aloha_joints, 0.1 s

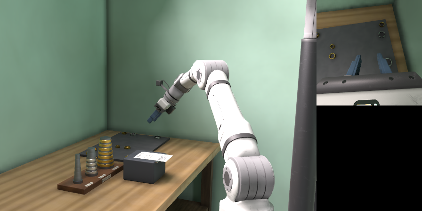R joints 57 47 59 40 56 106, 576 -577 113, 64 -1 -76, -2 -100 0, 40. Torso joints 359. Base. Camera -77 1003 465, 36 -92 -17, -93 -37 2
[0.996, 0.824, 1.035, 0.703, 0.976, 1.850, 0.37, 0.359, 0.000, 0.000, 0.000]

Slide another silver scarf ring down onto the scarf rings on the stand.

[1.025, 0.954, 0.866, 0.688, 1.010, 1.875, 0.37, 0.359, 0.000, 0.000, 0.000]
